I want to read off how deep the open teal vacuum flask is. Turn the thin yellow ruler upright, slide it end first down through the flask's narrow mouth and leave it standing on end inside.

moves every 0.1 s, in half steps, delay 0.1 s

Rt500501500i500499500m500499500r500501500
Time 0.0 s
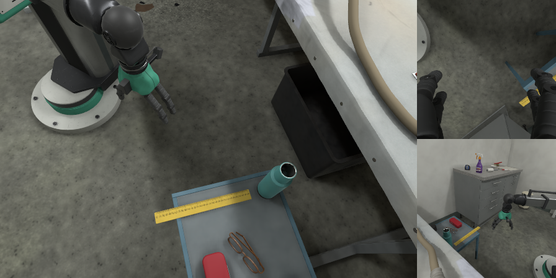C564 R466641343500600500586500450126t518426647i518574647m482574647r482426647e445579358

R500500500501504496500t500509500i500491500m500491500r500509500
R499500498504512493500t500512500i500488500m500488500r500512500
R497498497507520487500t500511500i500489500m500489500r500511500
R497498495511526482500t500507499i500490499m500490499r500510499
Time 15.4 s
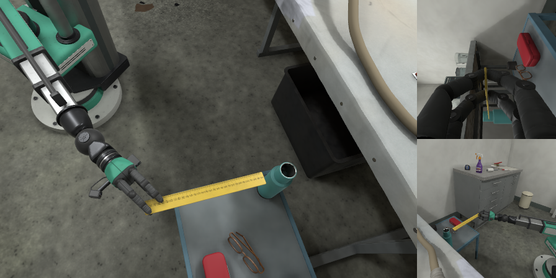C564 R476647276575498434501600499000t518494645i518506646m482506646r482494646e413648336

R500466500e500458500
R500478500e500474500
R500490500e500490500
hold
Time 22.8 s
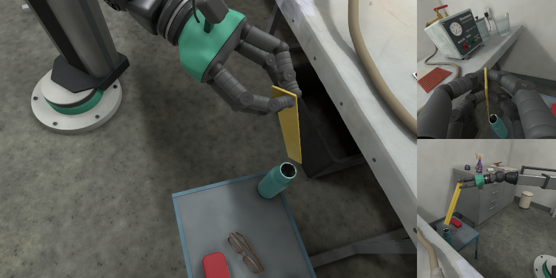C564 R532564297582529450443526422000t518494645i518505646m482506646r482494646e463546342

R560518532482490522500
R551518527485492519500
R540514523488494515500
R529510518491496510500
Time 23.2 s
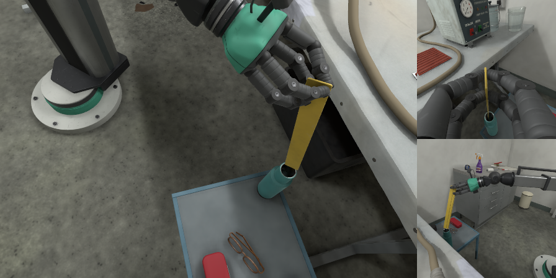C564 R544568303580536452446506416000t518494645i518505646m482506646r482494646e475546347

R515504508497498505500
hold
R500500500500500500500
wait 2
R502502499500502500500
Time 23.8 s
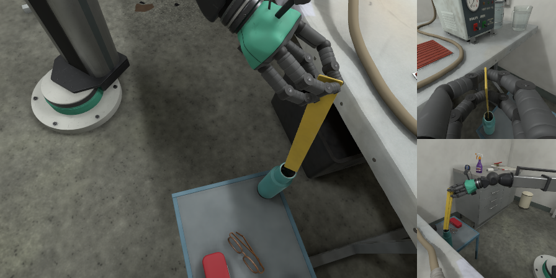C564 R547569305579538452447501415000t518494645i518505646m482506646r482494646e478546348

R507506498500502502500
R509508496501500504500
R507506496
R505504497501500502500
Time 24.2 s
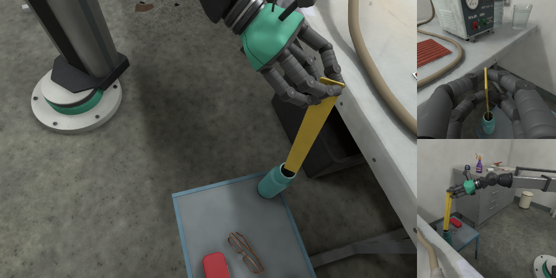C564 R549571304578540451447501415000t518494645i518505646m482506646r482494646e480546347

R502508499501500502500
R502508499501500502500
R502506499501500502500
R505506497501500502500
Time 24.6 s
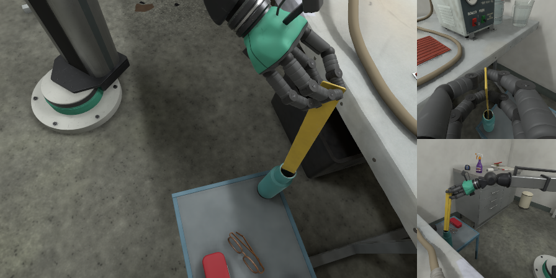C564 R549572304577542452447501415000t518494645i518505646m482506646r482494646e481546346

R507506496501500502500
R508506494501500502500
R508506494501500502500
R507506496501500502500
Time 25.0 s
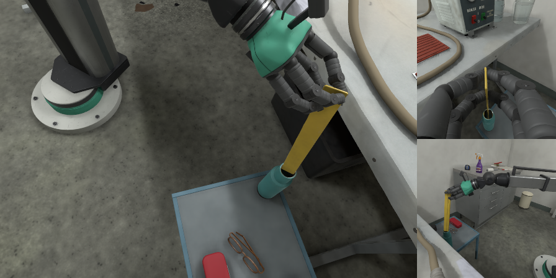C564 R551573303576544452447501415000t518494645i518505646m482506646r482494646e483546345

R509506496501500502500
R509508496501500502500
R508508494501500502500
R508506494503500503500
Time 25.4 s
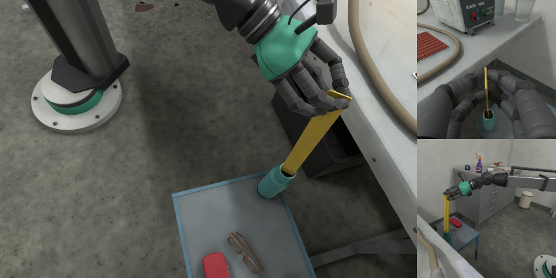C564 R553575302575546453447500415000t518494645i518505646m482506646r482494646e485546343

R507506496503500503500
R507506496501500504500
R507506496501500504500
R507506496
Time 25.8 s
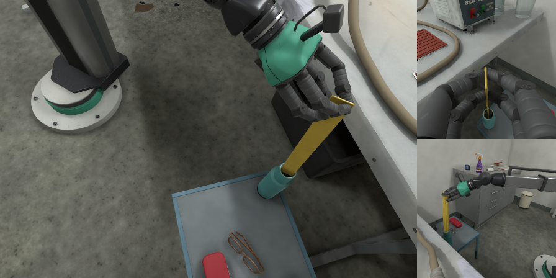C564 R554576300574549454447500415000t518494645i518505646m482506646r482494646e488546342

R507504496503500503500
R507506496503500503500
R508506494501500504500
R508508494501500502500
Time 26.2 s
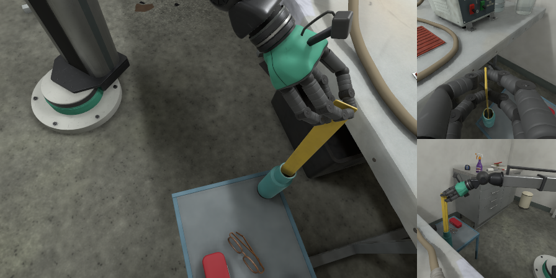C564 R556578299573551455447501415000t518494645i518505646m482506646r482494646e490546340

R507508496501500502500t500530480i500456461
R507506496501500502500
R509506496501500502500
R507506496503500505500
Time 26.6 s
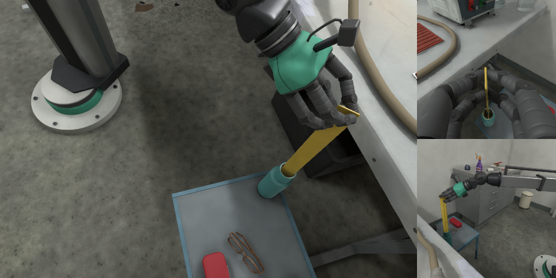C564 R558579298572553455447501415000t518494645i518505646m482506646r482494646e493546339

R507506496
R507506496501500502500
hold
hold
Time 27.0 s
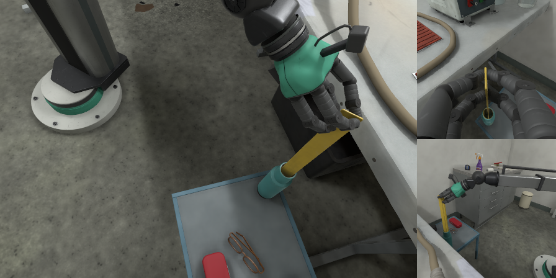C564 R559581297570556456447500415000t518494645i518505646m482506646r482494646e495546338

hold
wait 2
R500506500
R500518500e502518500
R500532500e502532500
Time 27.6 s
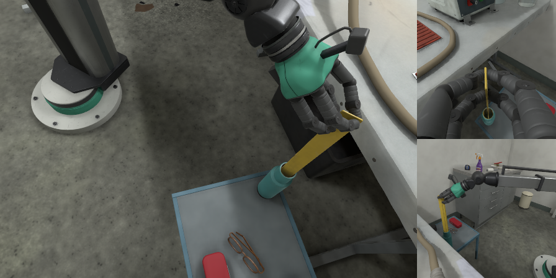C564 R559582297570556456447500415000t518494645i518505646m482506646r482494646e495548338

R500544500e502540499
R500552500e505544497
R500558500e507544498
R500554500e505542497
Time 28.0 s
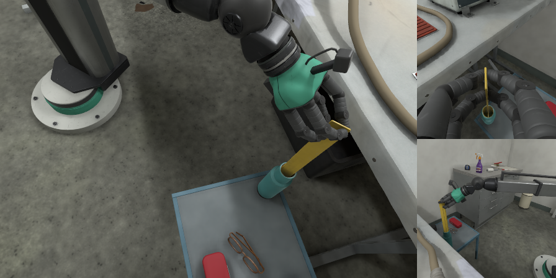C564 R559591298570557456447500415000t518494645i518505646m482506646r482494646e495558337

R500550500e502542499
R500550500e502542499
R500548500e502542500
R500548500e502542500
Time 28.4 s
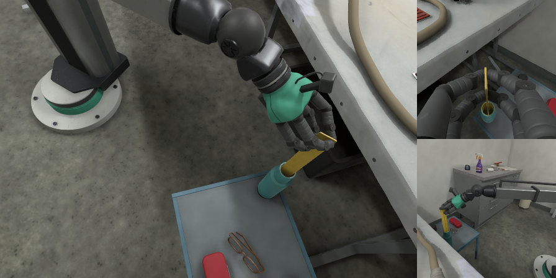C564 R559602297570557456447500415000t518494645i518505646m482506646r482494646e495568337

R500548500499500498500e502542500
R500550500e502542499
R500550500e502542500
R500546500e500542500
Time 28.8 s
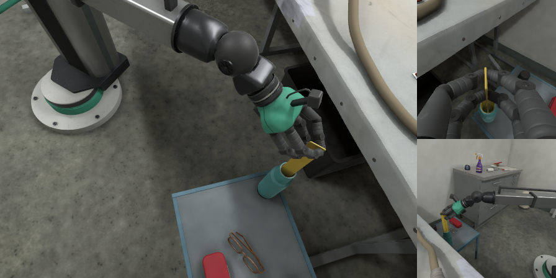C564 R559612297569557456447500415000t518494645i518505646m482506646r482494646e495578337

R500538500e498542501
R500526500e498532501
Re500514502
R500500500
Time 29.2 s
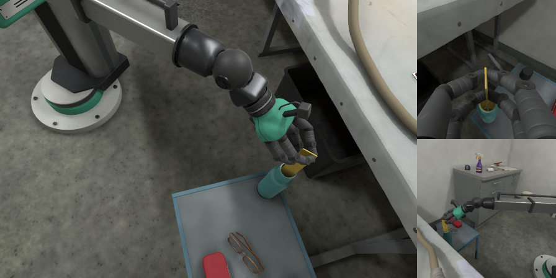C564 R559619297570556456447500415000t518494645i518505646m482506646r482494646e495584338

hold
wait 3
R500502500
R500504500
R500506500
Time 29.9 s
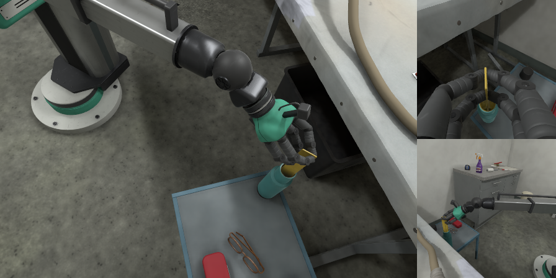C564 R559619297570556456447500415000t518494645i518505646m482506646r482494646e495584338

R500508500
R500508500
R500510500
R500508500
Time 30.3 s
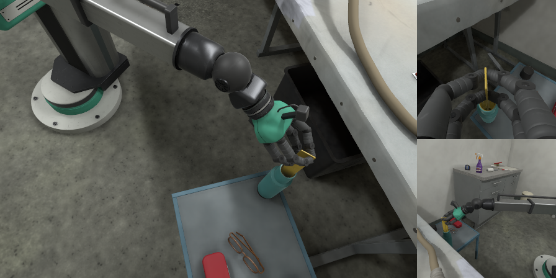C564 R559621297570556456447500415000t518494645i518505646m482506646r482494646e495586338

R500508500e500510500
R500500500e500500500
hold
R502500499
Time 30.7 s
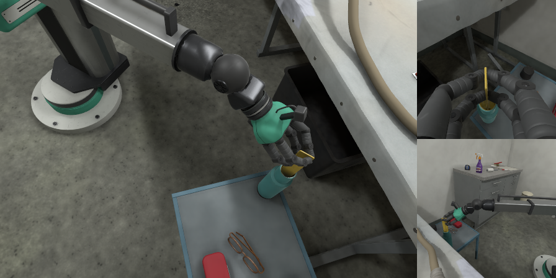C564 R559621298570556456447500415000t518494645i518505646m482506646r482494646e495586338

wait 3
Rt500518490i500471482m500472483r500527484
Rt500502499i500497499m500497499r500503499
Rt500499500i500501500m500501500r500499500
Rt500498500i500502500m500502500r500498500
Rt500497499i500503499m500503499r500497499
Rt500493500i500508500m500507500r500492500
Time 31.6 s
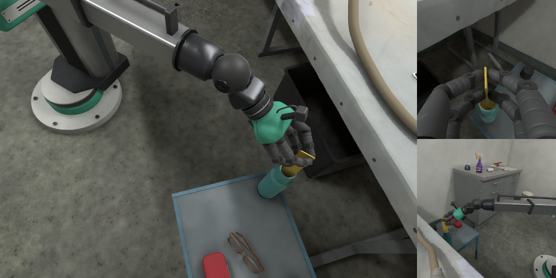C564 R559621298570556456447500415002t518490646i518508646m482509646r482491646e495586338

Rt500484500i500517500m500516500r500483500
Rt500486501m500515501
hold
Rm500505500
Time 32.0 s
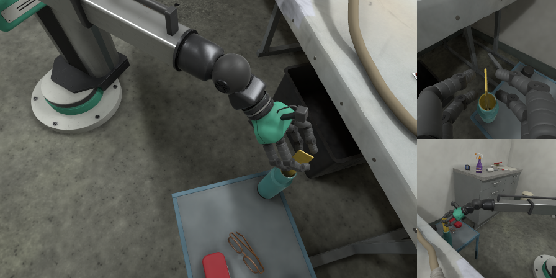C564 R559621297570556456447500415033t518475646i518524646m482524647r482475646e495586338

Ri500502500
hold
R493506504501500502500
R481520512506500510500
R465534522510500517500
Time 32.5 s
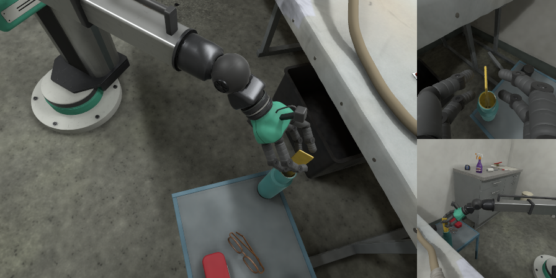C564 R557623299568559457447500415036t518474647i518526646m482526647r482474646e494586338

R451544531515500522500
R441548537518500527500
R436548539517500529500
R434544541517500529500
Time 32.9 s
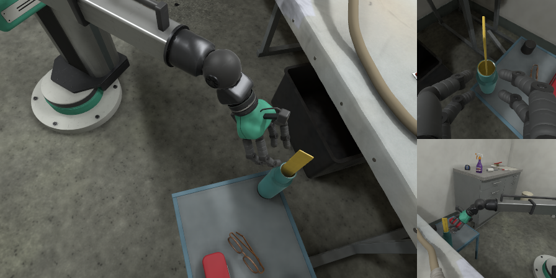C564 R544633307555576465447500415036t518474647i518526646m482526647r482474646e489586341

R431540542517500529500
R434536539518500527500
R444528535515500522500
R453522529512500519500
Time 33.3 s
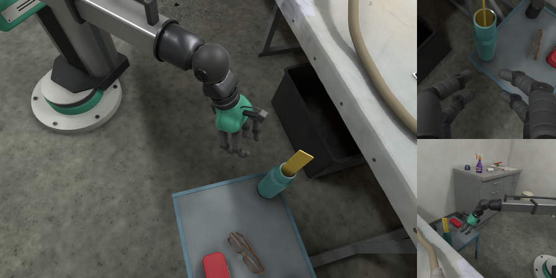C564 R530641316539589476446500416036t518474647i518526646m482526647r482474646e485586344

R465516524509500515500
R478510513506500510500
R490504506
hold
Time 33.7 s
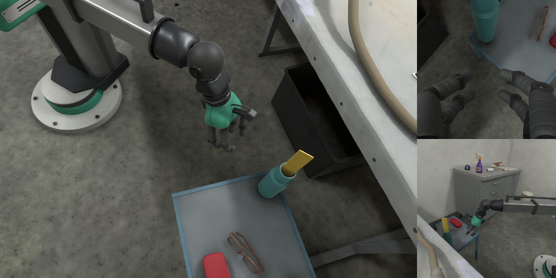C564 R524644320532593480446500416036t518474647i518526646m482526647r482474646e483587345

R500500500
hold
hold
hold
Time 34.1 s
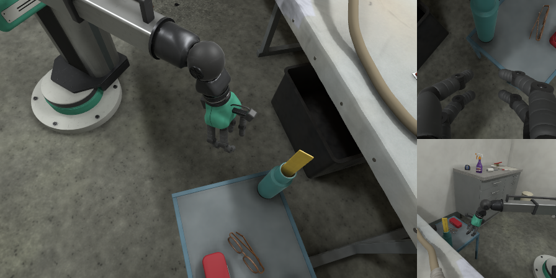C564 R524644320532593480446500416036t518474647i518526646m482526647r482474646e483587345

hold
hold
hold
hold
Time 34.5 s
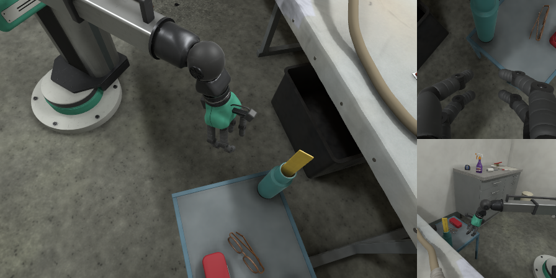C564 R524644320532593480446500416036t518474647i518526646m482526647r482474646e483587345

done
